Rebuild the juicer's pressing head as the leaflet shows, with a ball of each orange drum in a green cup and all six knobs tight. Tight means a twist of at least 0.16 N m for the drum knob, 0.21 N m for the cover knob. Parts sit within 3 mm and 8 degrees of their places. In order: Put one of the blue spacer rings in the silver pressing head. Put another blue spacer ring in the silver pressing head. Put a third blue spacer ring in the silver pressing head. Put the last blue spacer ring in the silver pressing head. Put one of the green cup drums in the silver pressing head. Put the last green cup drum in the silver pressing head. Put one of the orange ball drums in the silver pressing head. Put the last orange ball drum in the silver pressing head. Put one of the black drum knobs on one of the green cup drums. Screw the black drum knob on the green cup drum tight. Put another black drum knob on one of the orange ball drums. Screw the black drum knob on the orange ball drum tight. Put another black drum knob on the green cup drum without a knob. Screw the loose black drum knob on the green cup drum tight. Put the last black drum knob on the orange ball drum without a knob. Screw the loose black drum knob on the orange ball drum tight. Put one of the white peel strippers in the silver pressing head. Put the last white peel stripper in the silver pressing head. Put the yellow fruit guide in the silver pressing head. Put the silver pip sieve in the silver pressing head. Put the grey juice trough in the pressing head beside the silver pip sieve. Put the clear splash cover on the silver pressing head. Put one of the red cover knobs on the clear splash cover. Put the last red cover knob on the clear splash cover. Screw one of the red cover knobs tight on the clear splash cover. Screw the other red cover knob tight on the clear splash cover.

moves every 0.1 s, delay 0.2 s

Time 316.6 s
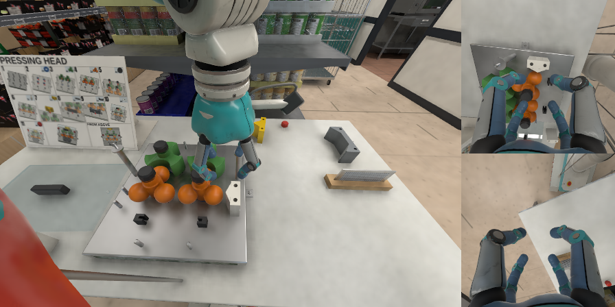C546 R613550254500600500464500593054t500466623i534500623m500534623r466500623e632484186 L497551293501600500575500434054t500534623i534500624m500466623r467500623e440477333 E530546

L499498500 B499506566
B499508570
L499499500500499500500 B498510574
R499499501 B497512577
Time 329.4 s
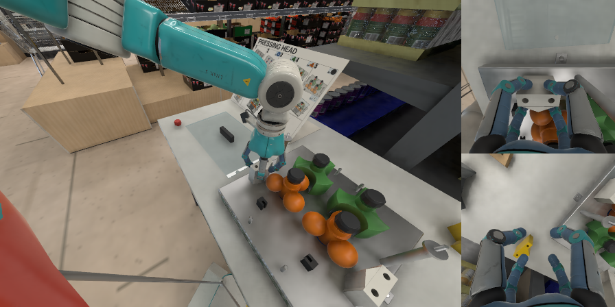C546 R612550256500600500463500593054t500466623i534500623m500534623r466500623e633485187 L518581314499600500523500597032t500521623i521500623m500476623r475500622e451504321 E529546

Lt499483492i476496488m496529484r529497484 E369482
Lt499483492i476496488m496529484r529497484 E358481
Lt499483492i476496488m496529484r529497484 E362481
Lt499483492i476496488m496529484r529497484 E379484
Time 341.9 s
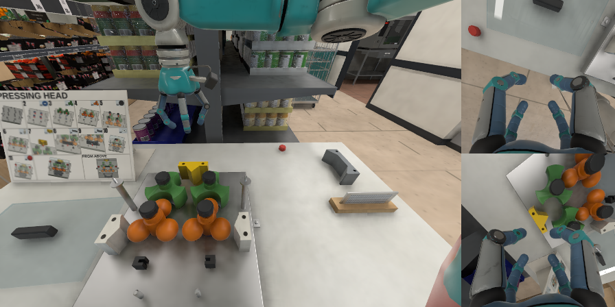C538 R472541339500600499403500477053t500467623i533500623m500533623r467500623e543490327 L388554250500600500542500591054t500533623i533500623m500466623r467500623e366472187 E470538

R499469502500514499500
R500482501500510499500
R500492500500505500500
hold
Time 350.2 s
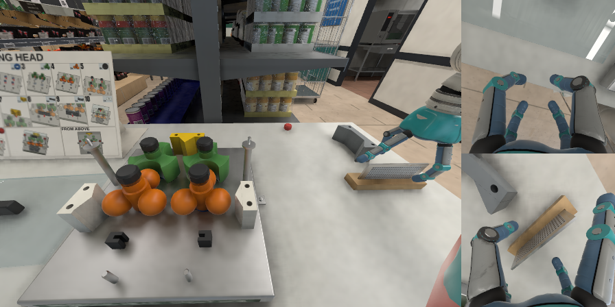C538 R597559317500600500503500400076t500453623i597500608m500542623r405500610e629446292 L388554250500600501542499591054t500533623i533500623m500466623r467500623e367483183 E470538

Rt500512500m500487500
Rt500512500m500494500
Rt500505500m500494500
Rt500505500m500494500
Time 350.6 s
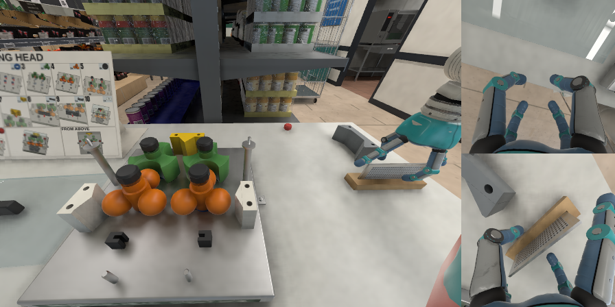C538 R597561317500600500503500400051t500464623i597500608m500528624r405500610e630448293 L388554250500600501542499591054t500533623i533500623m500466623r467500623e367483183 E470538

Rt500505500
Rt500505500m500494500
Rt500505500m500494500
Rt500505500m500494500
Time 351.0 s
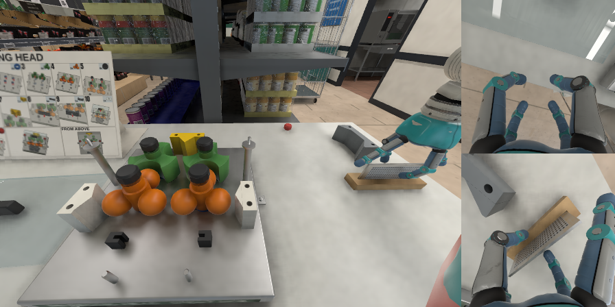C538 R597561317500600500503500400036t500472623i597500608m500521624r405500610e630448293 L388554250500600501542499591054t500533623i533500623m500466623r467500623e367483183 E470538

Rt500505500m500494500
Rt500505500m500494499
Rt500505500m500493499
Rt500505500m500494500
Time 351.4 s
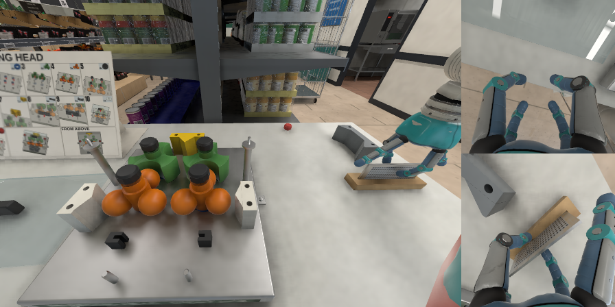C538 R597561317500600500503500400023t500478623i597500608m500515624r405500610e630448293 L388554250500600501542499591054t500533623i533500623m500466623r467500623e367483183 E470538

Rt500505500m500495500
Rt500505500m500494500
Rt500505500
Rt500506500m500499500
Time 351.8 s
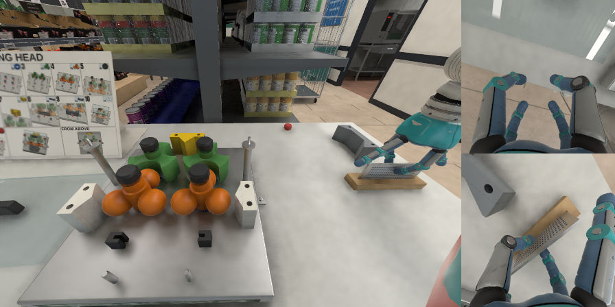C538 R597561317500600500503500400011t500484623i597500608m500508624r405500610e630448293 L388554250500600501542499591054t500533623i533500623m500466623r467500623e367483183 E470538

Rt500506500m500500499
Rt500506500m500500499
Rt500503499m500495498
R500499500t500510493i497500503m500480488r501500500
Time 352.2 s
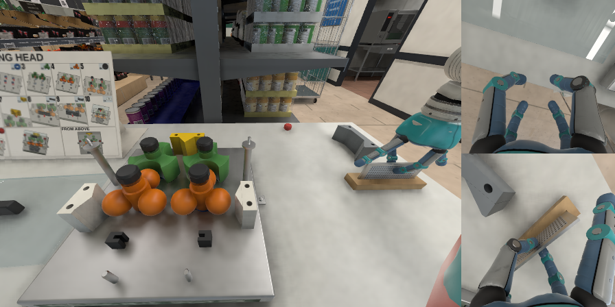C538 R597561317500600500503500400002t500491624i597500608m500507624r405500610e630448293 L388554250500600501542499591054t500533623i533500623m500466623r467500623e367483183 E470538

R500497500t500518486i495500504m500469476r503500502
R500494500t500522482i495500504m500466469r505500504
R500488500t500522483i495500504m500468471r504500503
R500483500i495500504m500468471r503500502
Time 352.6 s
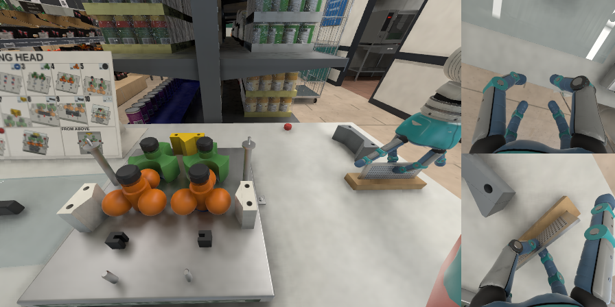C538 R597561317500600500503500400000t500493623i595500610m500505623r408500612e630448293 L388554250500600501542499591054t500533623i533500623m500466623r467500623e367483183 E470538

R500482500i495500504r502500501
R500486500t500521484i494500504
R500491500i494500504
hold
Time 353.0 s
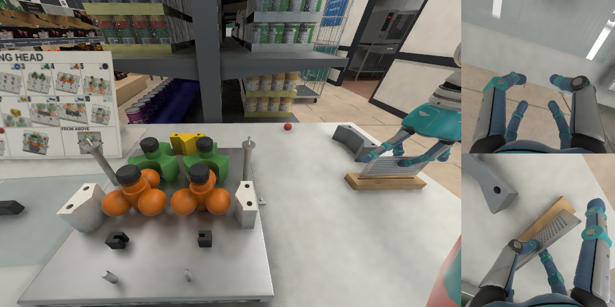C538 R597555317500600500503500400000t500493622i589500615m500504623r415500618e629442291 L388554250500600501542499591054t500533623i533500623m500466623r467500623e367483183 E470538

Ri495500503r499500500
R501498499
hold
R500495499
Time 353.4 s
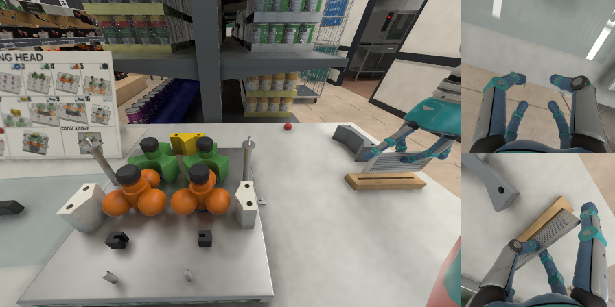C538 R597553317500600500503500400000t500493622i583500619m500504623r416500618e628440291 L388554250500600501542499591054t500533623i533500623m500466623r467500623e367483183 E470538

R498489500i498500501r501500501
R492481502
R482474504
R470473506i497500501r500500499
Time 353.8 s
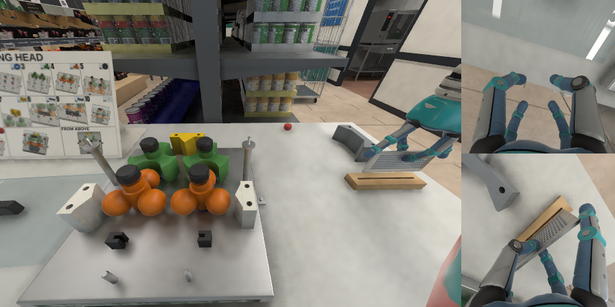C538 R596552317500600500503500400000t500493622i581500620m500504623r415500618e628439290 L388554250500600501542499591054t500533623i533500623m500466623r467500623e367483183 E470538

R459477508
R451482510r501500500
R445486511i496500502r505500503
R442488512e498561534
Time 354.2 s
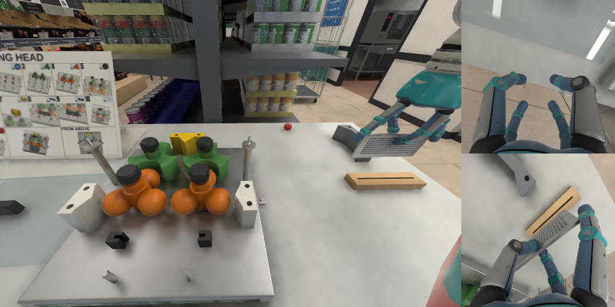C538 R584542320500600500503500400000t500493622i579500620m500504623r417500618e627438290 L388554250500600501542499591054t500533623i533500623m500466623r467500623e367483183 E470538

R441490512r506500503e485566540
R440490510r504500502e472560544
R441490506500499499500
R442487502
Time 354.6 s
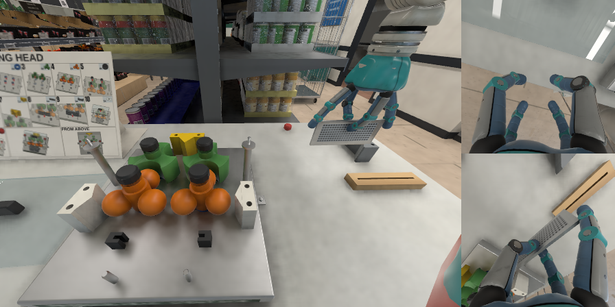C538 R560537325500600500502500400000t500493622i578500620m500504623r419500619e626462303 L388554250500600501542499591054t500533623i533500623m500466623r467500623e367483183 E470538

R444486498
R446483493
R450481488
R452478482
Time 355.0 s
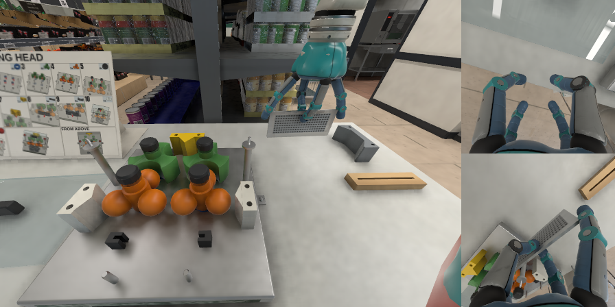C538 R535533326500600500502500400000t500493622i578500621m500504623r419500619e607480320 L388554250500600501542499591054t500533623i533500623m500466623r467500623e367483183 E470538

R454475477501500500500e447492519
R456475472e446483516
R459477469e448476512
R462482467e449483507
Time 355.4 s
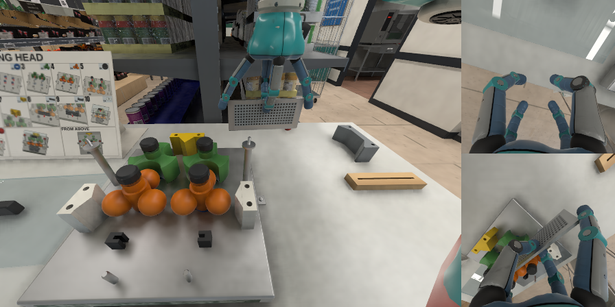C538 R514524319500600500502500400000t500493622i578500621m500504623r419500619e584483330 L388554250500600501542500591054t500533623i533500623m500466623r467500623e367483183 E470538

R464488467e450491502
R465496466e452488499
R467503467e455491496
R470512467
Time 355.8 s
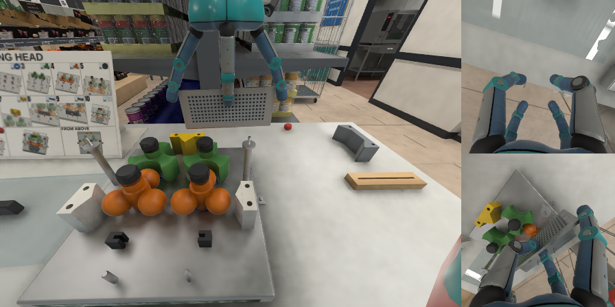C538 R497517306500600500502500400000t500493622i578500621m500504623r419500619e562476333 L388554250500600500542500591054t500533623i533500623m500466623r467500623e367483183 E470538

R472521467
R473529466
R474535466
R478538470
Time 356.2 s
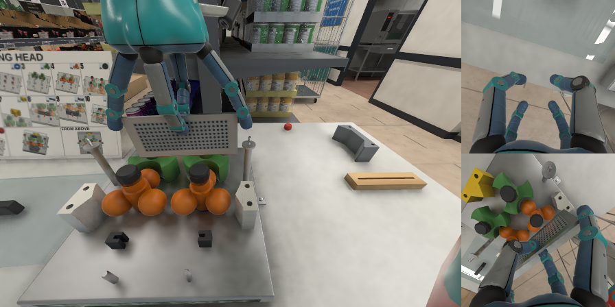C538 R483523292500600500502500400000t500493622i578500621m500504623r419500619e543476330 L388554250500600501542500591054t500533623i533500623m500466623r467500623e367483183 E470538

R483539477
R490533485
R496523493
R499512498
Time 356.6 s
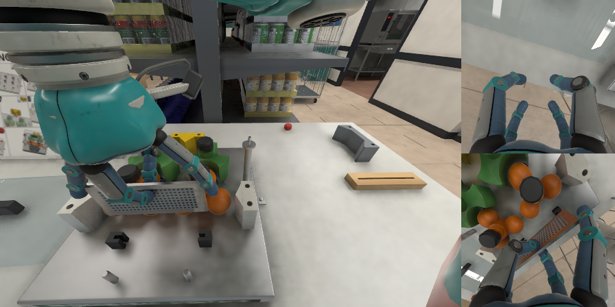C538 R473539279500600500502500400000t500493622i578500621m500504623r419500619e530486323 L388554250500600501542499591054t500533623i533500623m500466623r467500623e367483183 E470538

R500504499
hold
hold
hold
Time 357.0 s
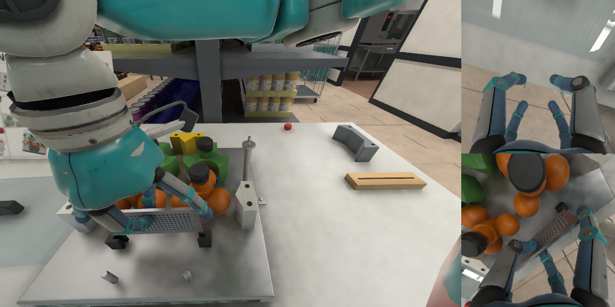C538 R472547278500600500502500400000t500493622i578500621m500504623r419500619e529491321 L388554250500600501542499591054t500533623i533500623m500466623r467500623e367483183 E470538

hold
hold
R501497499
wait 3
R498499499
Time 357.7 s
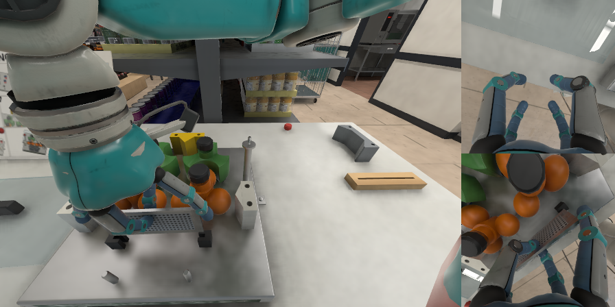C538 R472547278500600500502500400000t500493622i578500621m500504623r419500619e529491321 L388554250500600501542499591054t500533623i533500623m500466623r467500623e367483183 E470538

R496499499500501501500
R495499499500501502500
R495499499500501502500
R497499499
R499499499500500501500
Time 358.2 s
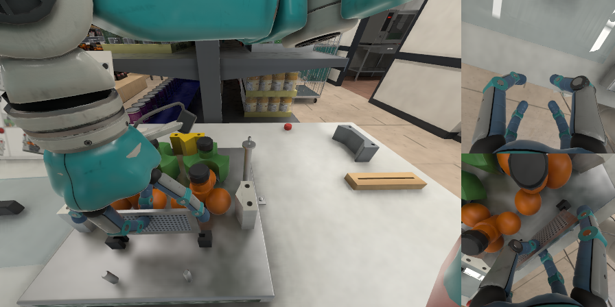C538 R470547277499600500501500400000t500493622i578500621m500504623r419500619e528491321 L388554250500600501542499591054t500533623i533500623m500466623r467500623e367483183 E470538

hold
hold
R503498499
R506498499
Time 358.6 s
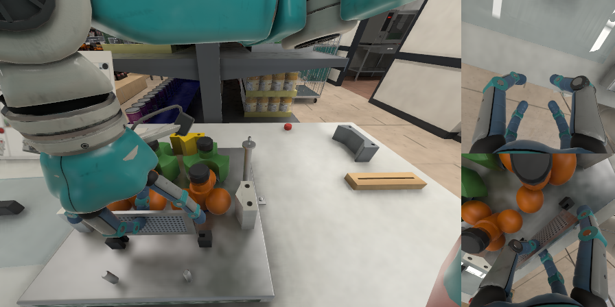C538 R469547277497600500501500400000t500493622i578500621m500504623r419500619e528491321 L388554250500600501542499591054t500533623i533500623m500466623r467500623e367483183 E470538

R507498500
R507497500
R504498499
hold
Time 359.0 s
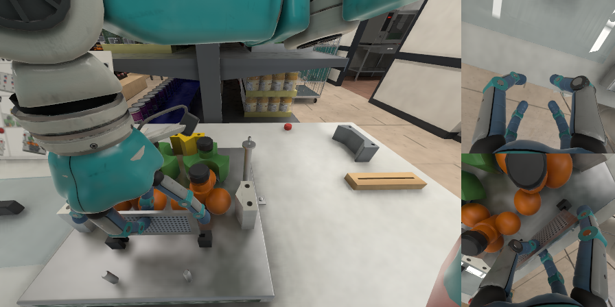C538 R471547277497600500501500400000t500493622i578500621m500504623r419500619e530491321 L388554250500600501542499591054t500533623i533500623m500466623r467500623e367483183 E470538

hold
hold
R500500499500499500500t500519487m500470475r504500502
R500503499t500517489m500472478
R500506499t500516490m500474480
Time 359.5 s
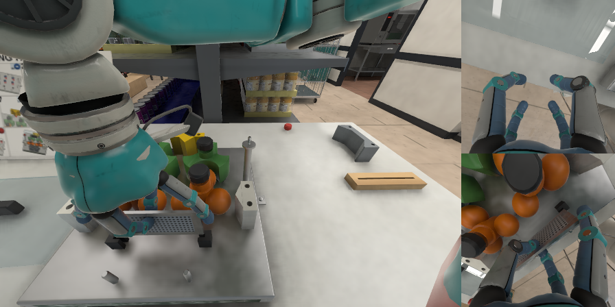C538 R472547277497600500501500400000t500493622i578500621m500504623r419500619e530491322 L388554250500600501542499591054t500533623i533500623m500466623r467500623e367483183 E470538

R500507499t500515490m500475481
R501509499t500515490m500476482r504500502
R501510499m500477483
R500510500t500514491
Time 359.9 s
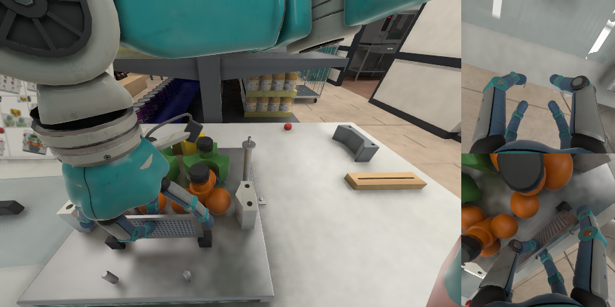C538 R472550277497600500502500400000t500493623i578500621m500504623r420500620e530493321 L388554250500600501542499591054t500533623i533500623m500466623r467500623e367483183 E470538

R500508500m500477484
Rm500478484
R501500499
hold
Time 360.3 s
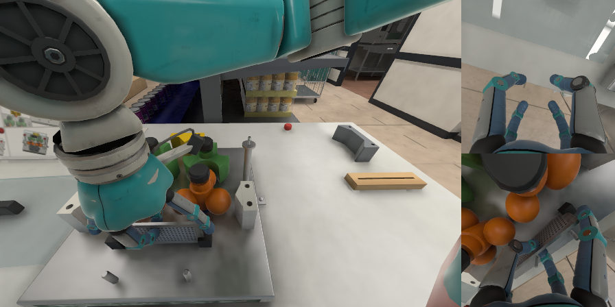C538 R472555277497600500502500400000t500493623i578500621m500504623r420500620e531495320 L388554250500600501542499591054t500533623i533500623m500466623r467500623e367483183 E470538

hold
E499502
E493515
E485536
E479550
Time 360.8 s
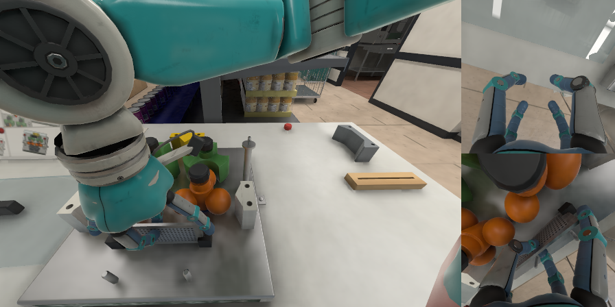C538 R472555277497600500502500400000t500493623i578500621m500504623r419500619e531495320 L388554250500600501542499591054t500533623i533500623m500466623r467500623e367483183 E470538

E482545
hold
hold
hold
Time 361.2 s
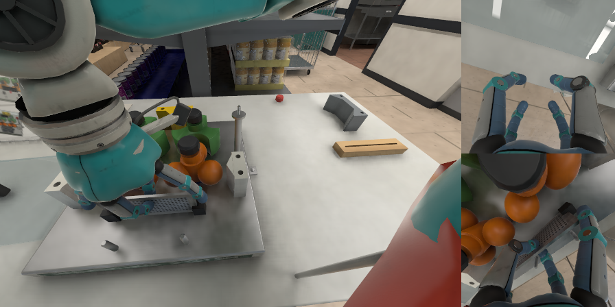C547 R468552277497600500509500400000t500493623i578500621m500504623r419500620e524492324 L387551244500600501535499594054t500533623i533500623m500466623r467500623e370479175 E466548

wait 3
Rt500513492m500479486
R501499500t500506497i499500501m500489494r502500501
R501498500t500499500i500500501m500501500r500500501
Rt500498500i499500500m500501500r501500500
R501497500t500498500i500500499m500503500r501500500
